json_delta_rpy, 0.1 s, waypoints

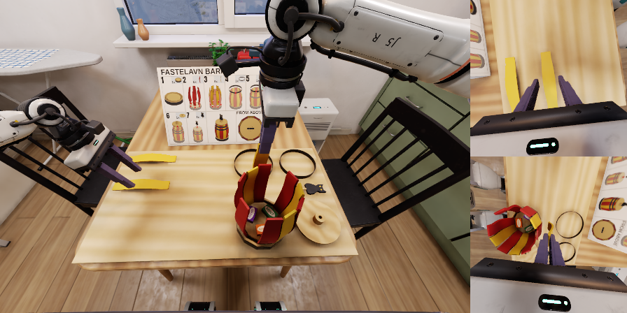R 442 -70 240, 6 1 -100, 100 -2 6, 5. L 475 327 71, 1 -34 -94, -100 -3 0, 52. Base. Head 0 49. Camera 148 0 539, 66 0 -75, 0 -100 0

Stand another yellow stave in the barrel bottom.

{"right": {"position": {"x": -17.9, "y": -41.3, "z": -0.3}, "rotation": {"roll": -0.2, "pitch": 3.2, "yaw": -24.3}, "grip": 0.00}, "left": {"position": {"x": 0.0, "y": -0.4, "z": 0.1}, "rotation": {"roll": -0.3, "pitch": 0.2, "yaw": -0.2}}, "head": {"pan": -0.1, "tilt": 0.0}}
